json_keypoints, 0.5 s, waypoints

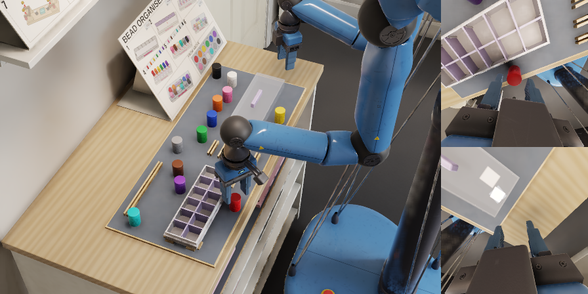R 404 -216 81, 0 0 -100, 70 -71 0, 46. L 348 331 71, 0 0 -100, -57 -82 0, 46. Base. Camera -40 1305 1344, 28 -63 -72, -92 -40 -1
{"right": {"points": [403.8, -215.7, 201.2, 380.2, -192.5, 81.2, 426.8, -239.4, 81.2]}, "left": {"points": [348.2, 331.4, 190.5, 328.8, 304.3, 70.7, 366.5, 358.2, 70.4]}, "base": [0.0, 0.0, 0.000]}

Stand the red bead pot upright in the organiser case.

{"right": {"points": [404.1, -215.5, 201.1, 380.5, -192.3, 81.1, 427.0, -239.2, 81.1]}, "left": {"points": [349.4, 330.8, 172.3, 330.1, 303.7, 52.4, 367.8, 357.6, 52.2]}}
